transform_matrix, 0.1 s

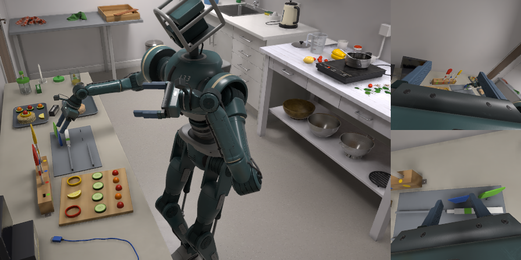R 444 -550 905, 60 -8 -80, -14 -99 0, 63. L 386 197 1331, 67 -74 -7, -69 -65 32, 110. Base. Camera 870 1055 1804, -54 -67 -51, -78 63 0
right matrix: 0.791 -0.141 0.596 0.444 -0.114 -0.990 -0.082 -0.550 0.601 -0.003 -0.799 0.905; gripper: 0.063
left matrix: 0.281 -0.685 0.672 0.386 0.166 -0.655 -0.737 0.197 0.945 0.319 -0.070 1.331; gripper: 0.110
base: 0.000 0.000 0.000

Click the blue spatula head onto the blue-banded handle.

right matrix: 0.792 -0.143 0.593 0.442 -0.115 -0.990 -0.085 -0.554 0.599 -0.001 -0.801 0.902
left matrix: 0.281 -0.685 0.672 0.387 0.166 -0.655 -0.737 0.197 0.945 0.319 -0.070 1.331
